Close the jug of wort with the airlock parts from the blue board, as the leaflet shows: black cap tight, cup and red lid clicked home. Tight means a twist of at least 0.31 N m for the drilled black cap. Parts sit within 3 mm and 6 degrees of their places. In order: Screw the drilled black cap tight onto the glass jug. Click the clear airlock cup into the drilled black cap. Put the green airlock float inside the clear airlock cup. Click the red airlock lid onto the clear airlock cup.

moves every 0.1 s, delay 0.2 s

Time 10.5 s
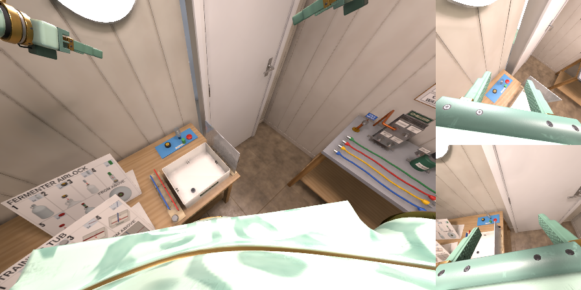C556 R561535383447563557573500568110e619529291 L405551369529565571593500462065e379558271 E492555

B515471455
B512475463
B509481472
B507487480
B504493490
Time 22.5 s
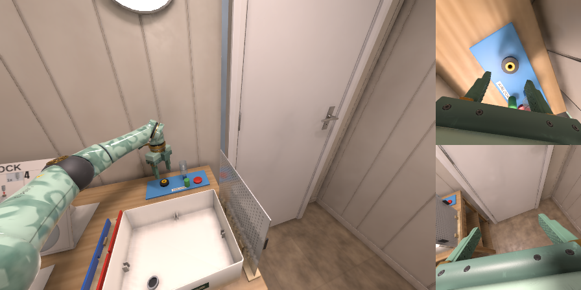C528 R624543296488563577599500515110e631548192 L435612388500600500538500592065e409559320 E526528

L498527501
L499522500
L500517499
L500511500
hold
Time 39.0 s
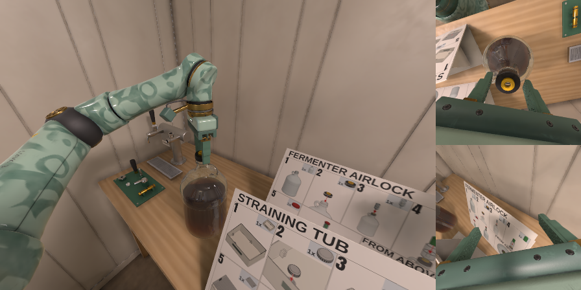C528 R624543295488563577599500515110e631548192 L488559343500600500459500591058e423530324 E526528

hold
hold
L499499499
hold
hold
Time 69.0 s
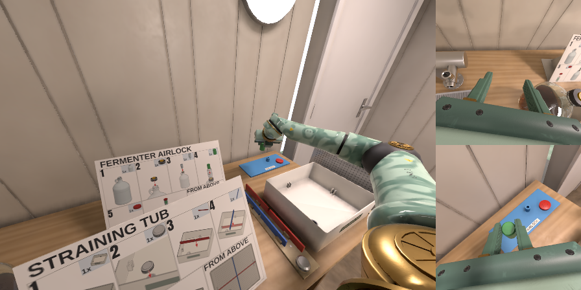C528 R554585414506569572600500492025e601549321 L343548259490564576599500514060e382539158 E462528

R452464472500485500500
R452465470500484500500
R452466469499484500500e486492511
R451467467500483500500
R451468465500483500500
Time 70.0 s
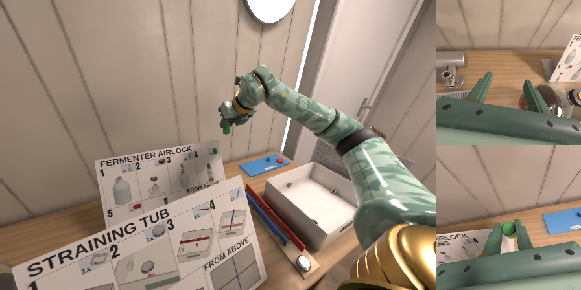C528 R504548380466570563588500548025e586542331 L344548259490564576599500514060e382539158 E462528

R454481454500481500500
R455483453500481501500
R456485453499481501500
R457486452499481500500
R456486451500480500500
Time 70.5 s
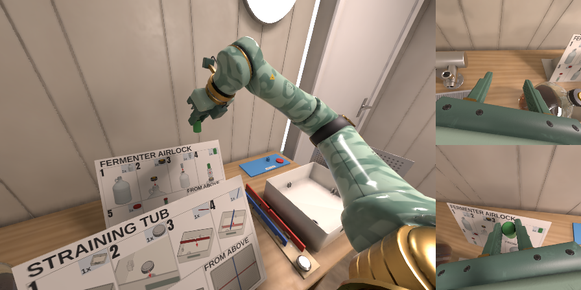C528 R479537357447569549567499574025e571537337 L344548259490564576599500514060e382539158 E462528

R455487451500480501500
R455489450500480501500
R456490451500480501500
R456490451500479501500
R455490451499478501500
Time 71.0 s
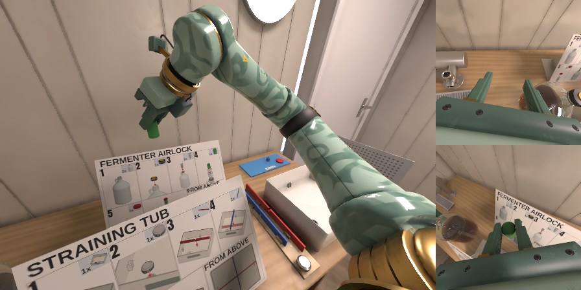C528 R456531331434570527537499593025e549532338 L344548258490564576599500514060e382539158 E462528

R456491451499478501500
R456493451500478501500
R455494450500478501500
R455495450500477501500
R457495452499477501500
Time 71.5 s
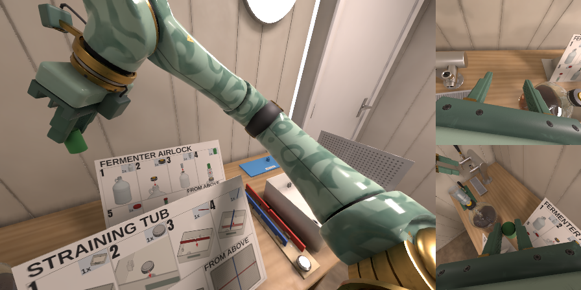C528 R432526304429570499498500600025e525528333 L344548258490564576599500514060e382539158 E462528

R459496454499479501500
R464496459500482501500
R472497469500486502500
R482498481500491502500
R491498492499495501500
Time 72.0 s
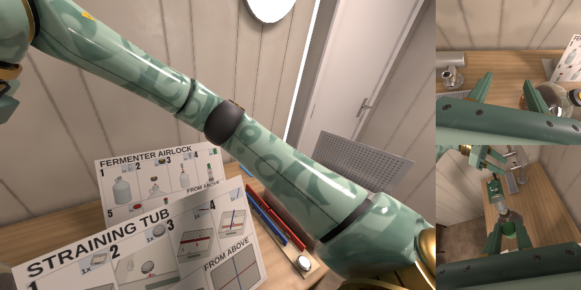C528 R412524281434570473463500593025e502526319 L344548258490564576599500514060e382539158 E462528

R498499497
R500500499500500500500
hold
R499499499
R492499496
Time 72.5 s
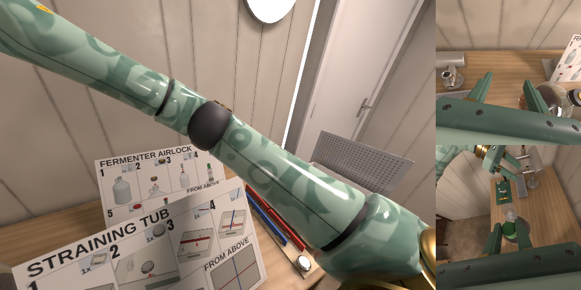C528 R405524274437569465452500587025e497525315 L344548258490564576599500514060e382539158 E462528

R483498491
R474498486
R470500483
R474506486
R482512490
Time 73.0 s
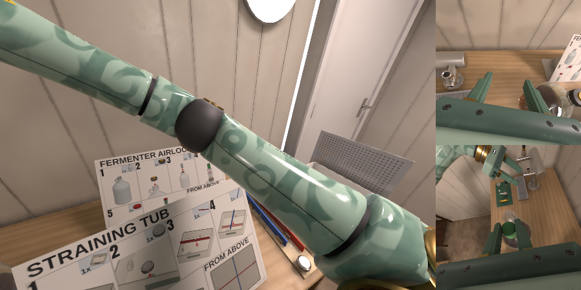C528 R398523271438570465451500587025e492523308 L344548258490564576599500514060e382539158 E462528

R491518496e492516497
R497522499e498520506
R500519499
R501513500
R501506500
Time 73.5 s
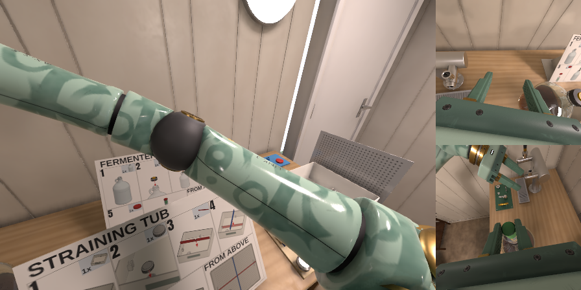C528 R390531266437570465452500588025e486528303 L344548259490564576599500514060e382539158 E462528

hold
hold
R502502499
hold
hold
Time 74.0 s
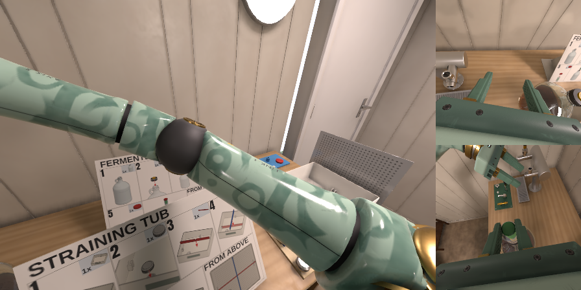C528 R390535266437569466452499588025e486530304 L343548259490564576599500514060e382539158 E462528

R502502499499500499513
hold
hold
hold
hold
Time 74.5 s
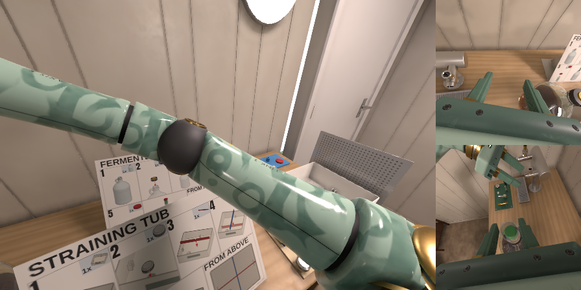C528 R390535266436569465452499588038e487531305 L343548259490564576599500514060e382539158 E462528

R500501499501500499500
hold
hold
hold
R507494503
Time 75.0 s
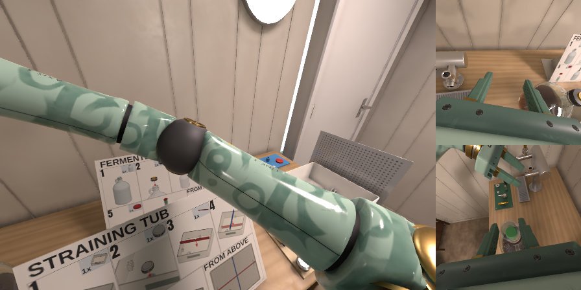C528 R390535266437569465452500588038e486530304 L343548259490564576599500514060e382539158 E462528

R514488508
R521488517500503500500
R527493528500507500503
R533501540500512500500
R537506547500515500500
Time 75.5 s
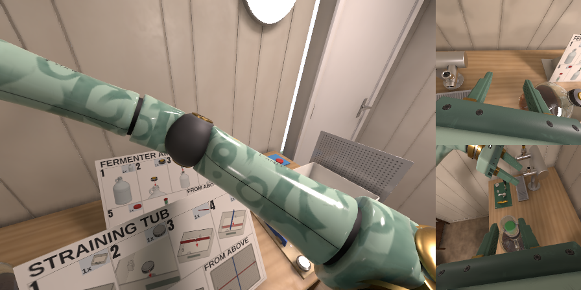C528 R395531270436569467453500588038e490529309 L344548259490564576599500514060e382539158 E462528

R540509551500516499500e540513536
R540510553500516499500
R539512553500517499500
R540512553500517499503
R540512553500517499500
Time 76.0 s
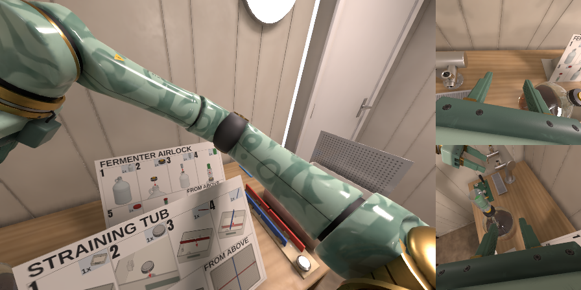C528 R412533291430569482475500597041e510534328 L344548259490564576599500514060e382539158 E462528

R540512553500518499500
R541512553500518499500
R541511552500518500503
R543510552500518500500
R543510552501518499500
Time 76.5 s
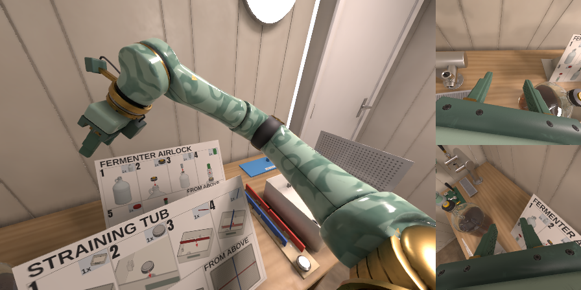C528 R435540322428569507510500600044e534539338 L344548259490564576599500513060e382539158 E462528

R544508551501518499500
R544507550500519499504
R546506550500519500500
R546506549500519500500
R547505548500520500500
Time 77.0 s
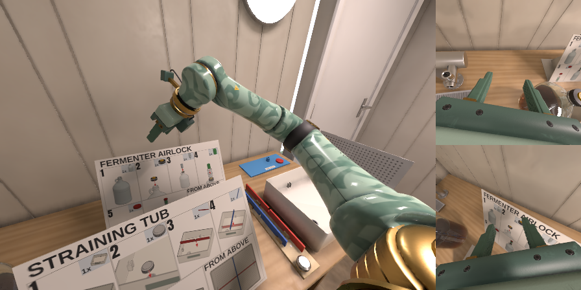C528 R456545347433569528539500592051e558542339 L344548259490564576599500514060e382539158 E462528

R548504547500520499503
R549505546500520499500
R550507545501520500500
R551511543501519500500
R552514540500519499503
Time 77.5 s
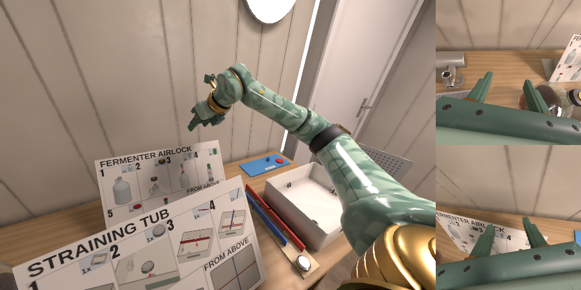C528 R483548376449569551571500570054e575544336 L344548259490564576599500514060e382539158 E462528

R553518537500519499500
R553521534501518500500
R553524532501518500500
R553527529500518500503
R553529527500517500500
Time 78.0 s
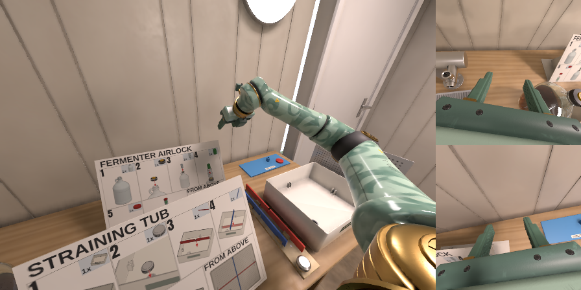C528 R508556395468569565590500545057e588547330 L344548259490564576599500514060e382539158 E462528

R553531525500516500500
R553533523501515499500
R553535521501515499500
R551536519500515500500
R550536519500514500504
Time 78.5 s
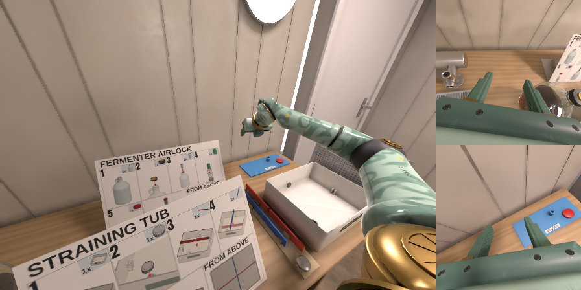C528 R539573412491568572599500513060e597549324 L344548259490564576599500514060e382539158 E462528

R551537518500514500500
R551538517501514500500
R550538517501515500500
R549537517500514500500
R547535516500513500500
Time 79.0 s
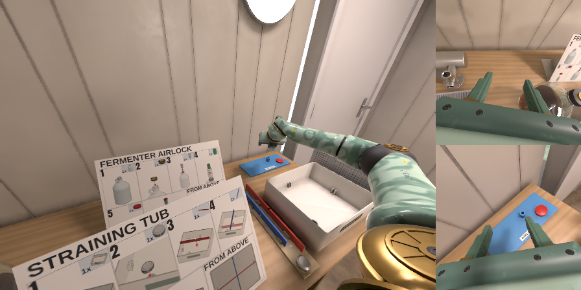C528 R567593422510568572599500486064e600552321 L344548259490564576599500514060e382539158 E462528

R542532514500512499500
R531524510500509499500
R520516507501506500500
R510508503
R503502500500501500500
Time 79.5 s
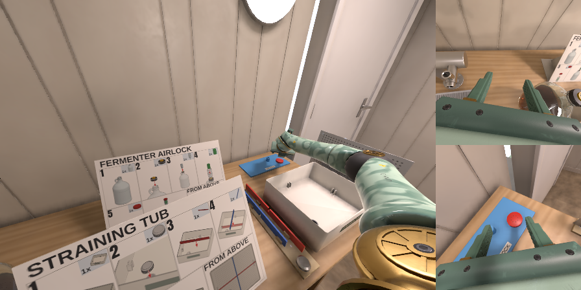C528 R589610430526568568594499465064e595558324 L344548259490564576599500514060e382539158 E462528

hold
R499499500
R499501501
R501505505
R504511510
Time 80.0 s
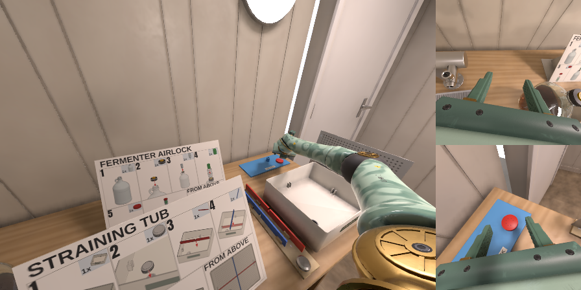C528 R593613431528568568592500462064e594559325 L344548259490564576599500514060e382539158 E462528

R506519515
R506524516
R504524512
R503521507
R502515504
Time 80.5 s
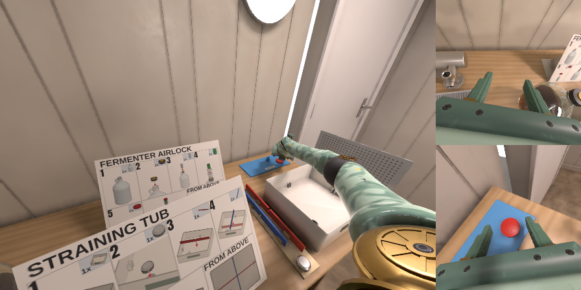C528 R595621437528568567592500462064e584565330 L344548259490564576599500514060e382539158 E462528

R501510502
R501505500
hold
hold
hold
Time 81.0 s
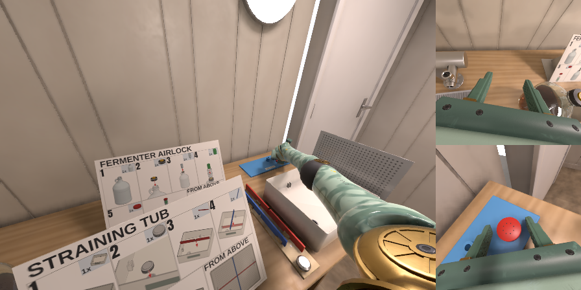C528 R596628439528568568593500462064e573570333 L344548259490564576599500514060e382539158 E462528

R500501500500501500468
hold
hold
hold
hold
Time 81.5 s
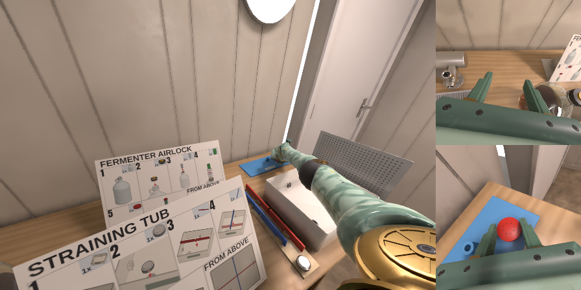C528 R596628440529568568592500461043e572570333 L344548259490564576599500514060e382539158 E462528

hold
R500490500
R499478500500499501500
R492469496500497501500
R482464491500495500500e538476489
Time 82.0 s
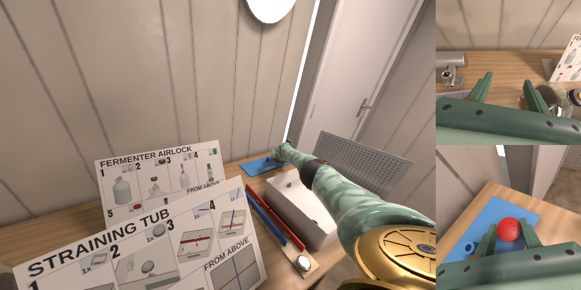C528 R596626440529568568592499461043e574569333 L344548259490564576599500514060e382539158 E462528

R470461484500492500500
R461460479499489501500
R456459477499487501500
R453459477499486500500
R452460476500486500500
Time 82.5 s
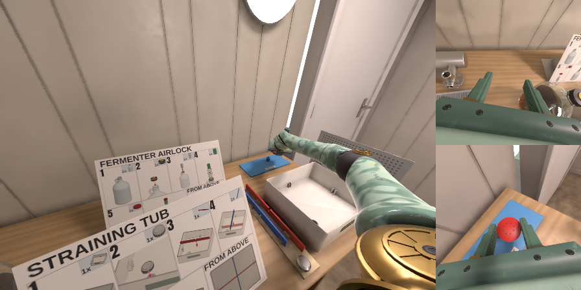C528 R584608434521568570596500472043e593557326 L344548259490564576599500514060e382539158 E462528

R451462476500486501500
R451462475499486501500
R451462475499486500500
R450463474500486500500
R450464472500485500500
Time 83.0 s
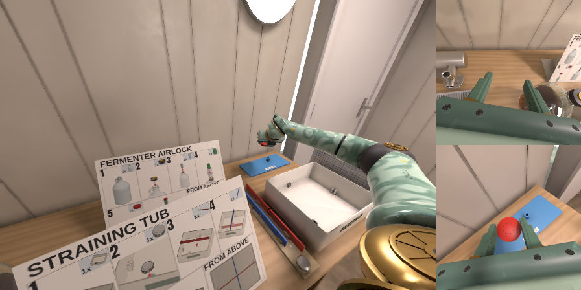C528 R559587420503568573600500496043e600551322 L344548259490564576599500514060e382539158 E462528

R450466471500485500500
R450467469500485501500
R449468467499485501500
R449469466499484500500e485494511
R450472464500484500500e484493511
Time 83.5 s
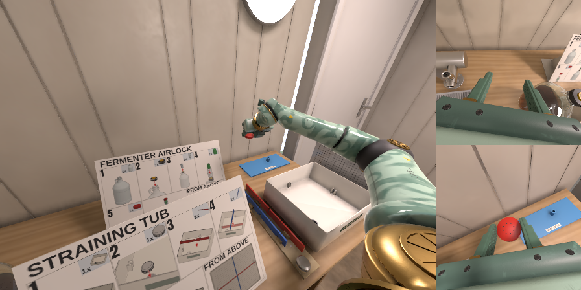C528 R535571407486568572598499519043e598549323 L344548259490564576599500514060e382539158 E462528

R450473461500483500500e483494511
R451476459499483500500e481495512
R451478458499483500500
R452481456500483501500
R452482454500483501500
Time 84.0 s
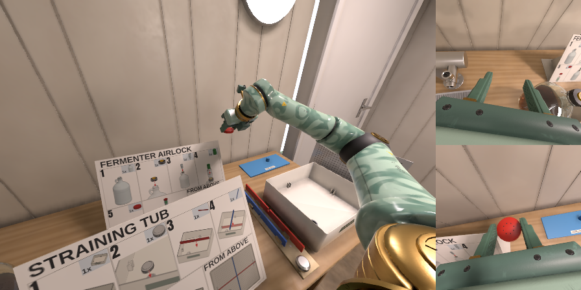C528 R507555386465568564587499549043e589546329 L343549259490564576599500514060e382540158 E462528

R454484452500483500500
R454486452500483500500
R454488451499483500500
R456488451499483501500
R456488451500483501500
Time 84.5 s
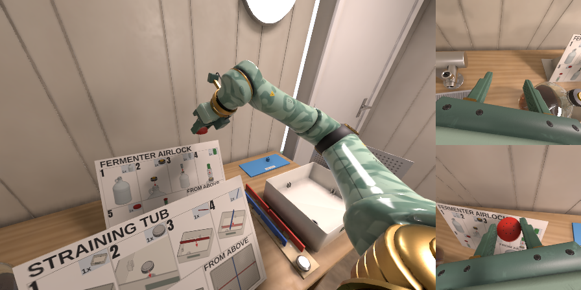C528 R484547364449568552571499571043e575543336 L343548259490564576599500514060e382539158 E462528

R456487450500483501500
R456488449500483500500
R456489450500483500500
R457490450499483501500
R457489450499482501500
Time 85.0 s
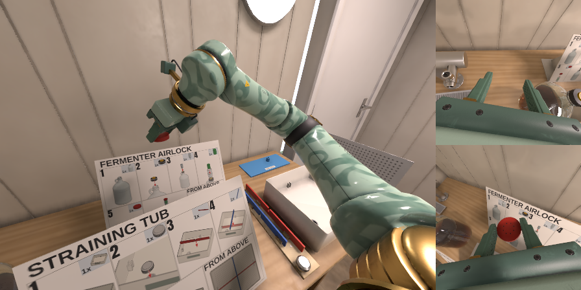C528 R458540335435568532543499590043e553538339 L344548259490564576599500514060e382539158 E462528

R457489449500482501500
R457490449500483501500
R458490449500483501500
R459491450500483501500
R458491449500483501500
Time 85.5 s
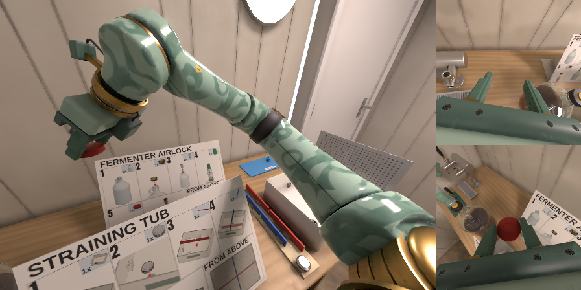C528 R435535308428569510513500599043e528533336 L344548259490564576599500514060e382539158 E462528

R459490450499484501500
R461490453499484501500
R465492458500486501500
R474494468500489501500
R483495479500493501500
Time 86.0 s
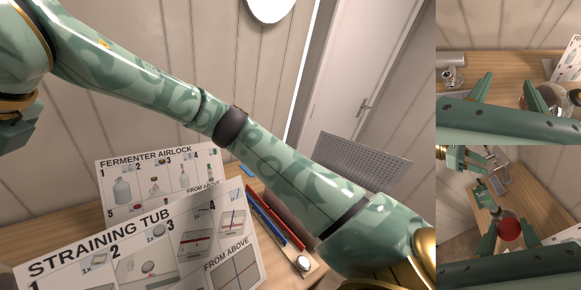C528 R415531283429569489485500599043e504529323 L344548259490564576599500514060e382539158 E462528

R492497491499497501500
R498498498
R500499500
hold
R499500499
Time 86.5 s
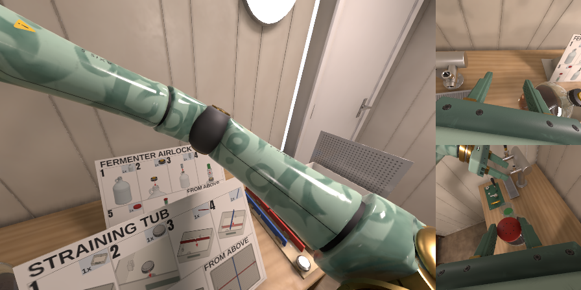C528 R405529271430569479471500596043e496528316 L344548259490564576599500514060e382539158 E462528

R492500497
R484501495
R476502492
R472503491
R476505492
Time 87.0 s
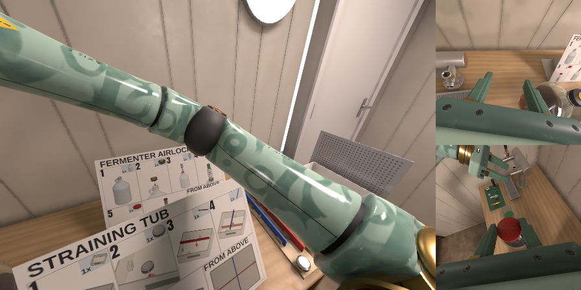C528 R401529270431569479471501596043e494527313 L343548259490564576599500514060e382539158 E462528

R482506494
R491507497
R497508499
R500505500
hold
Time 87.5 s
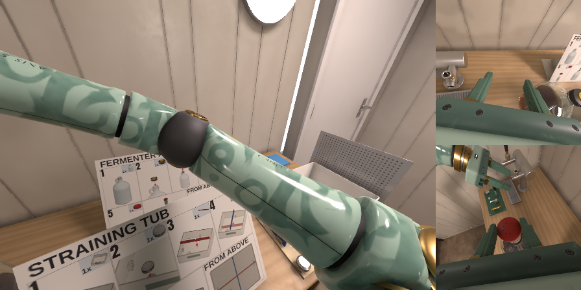C528 R390532266430569479471500596043e487527305 L344548259490564576599500514060e382539158 E462528

hold
hold
hold
R501501500
R502505500
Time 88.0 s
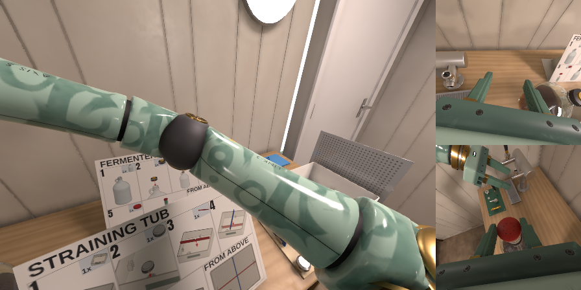C528 R390533266430568479471500596043e487528305 L344548259490564576599500514060e382539158 E462528

R502508500
R501510500
R501510500
R501511500
hold
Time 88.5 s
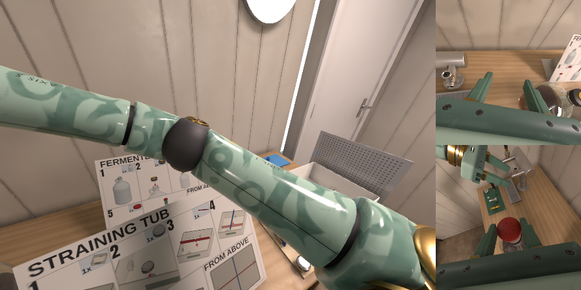C528 R390536266430568479471500596043e488531306 L344548259490564576599500514060e382539158 E462528

hold
R500509500
R500508500
hold
hold
